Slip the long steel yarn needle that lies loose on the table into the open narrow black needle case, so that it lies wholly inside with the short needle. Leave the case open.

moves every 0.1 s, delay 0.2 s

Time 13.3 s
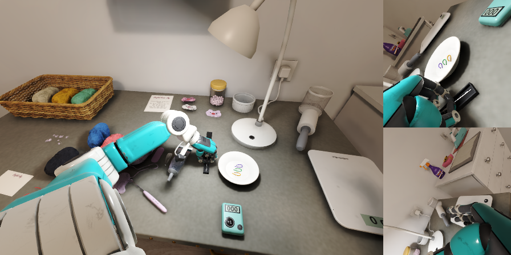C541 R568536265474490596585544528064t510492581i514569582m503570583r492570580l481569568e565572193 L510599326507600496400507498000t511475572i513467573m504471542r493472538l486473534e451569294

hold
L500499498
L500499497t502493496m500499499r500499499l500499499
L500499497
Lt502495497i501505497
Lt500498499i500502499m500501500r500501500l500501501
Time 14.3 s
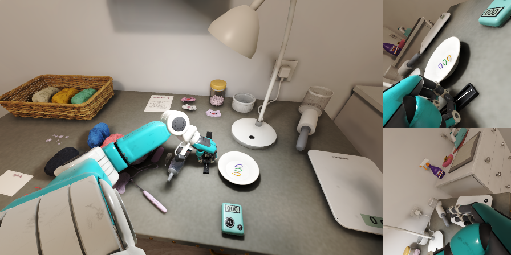C541 R568536265474490596585544528064t510492581i514569582m503570583r492570580l481569568e565572193 L510599325507600496400507498000t511476572i513466573m504471542r494473538l485473534e451569294

Lm500501505r500501504l501501504
Lr500501503l501501503
Lm500500505r500500504l501500503
L500493498l500500502
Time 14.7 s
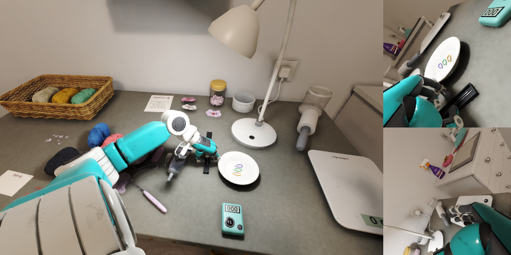C541 R568536265474490596585544528064t510492581i514569582m503570583r492570580l481569568e565572193 L510599325507600496400507498006t511481572i512457573m504472546r494474541l486474537e451569294

L499485498t500505500i499495500l500500501
L499473498502500499500t499516501i498483500m500500501
L498463497505500498500t499520505i498476506
L496458492509500496500t499521507i499479507
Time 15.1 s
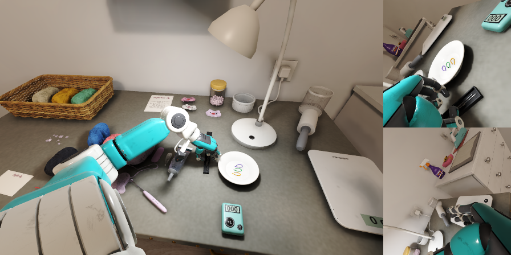C541 R568536265474490596585544528064t510492581i514569582m503570583r492570580l481569568e565572193 L510593325507600497400507498014t511486572i511452573m504471548r494473543l486474539e450567295

L494457487512500493500t500514505
L490459480514500492500l500500501
L487462475514500492500t500503501
L486465472514500493500
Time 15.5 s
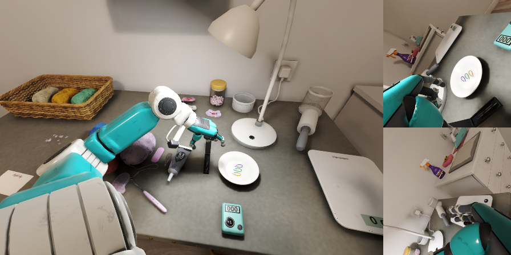C541 R568536264474490596585544528064t510492581i514569582m503570583r492570580l481569568e565572192 L508575321515598514401516500045t510506579i510431580m504471549r494473543l486474539e445565292

L486468473513500493500
L489477479510500495500
L494486488506501497500
L497494495502501499500
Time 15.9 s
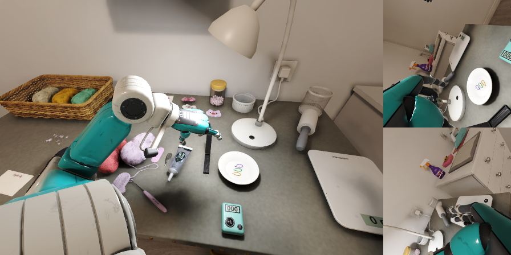C540 R568535264476490597586544526064t510492581i514569582m503570583r492570580l481569568e563571192 L504561312525592531403524506047t510508580i510431580m504471549r494473543l486474540e443568289

L499498499
hold
hold
hold
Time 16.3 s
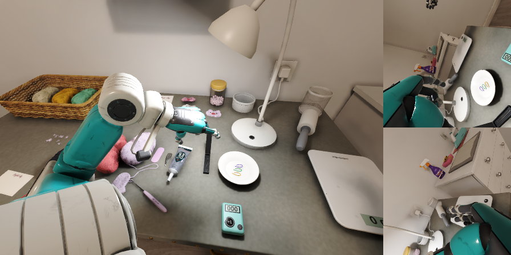C540 R568535264476490597586544526064t510492581i514569582m503570583r492570580l481569568e563571192 L504560311526591532403525507047t510508580i510431580m504471549r494473543l486474540e443568289

hold
hold
hold
hold
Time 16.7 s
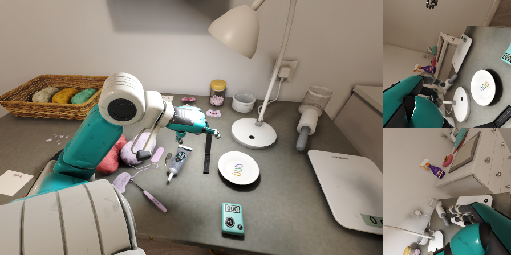C540 R568535264476490597586544526064t510492581i514569582m503570583r492570580l481569568e563571192 L504560311526591532403525507047t510508580i510431580m504471549r494473543l486474540e443568289

hold
hold
hold
hold
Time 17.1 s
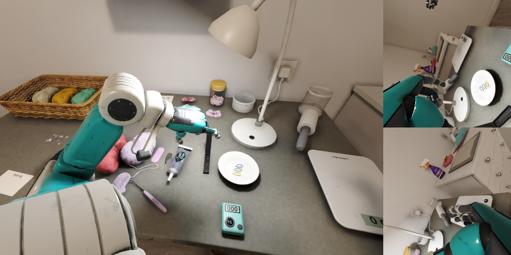C540 R568535264476490597586544526064t510492581i514569582m503570583r492570580l481569568e563571192 L504560311526591532403525507047t510508580i510431580m504471549r494473543l486474540e443568289

done
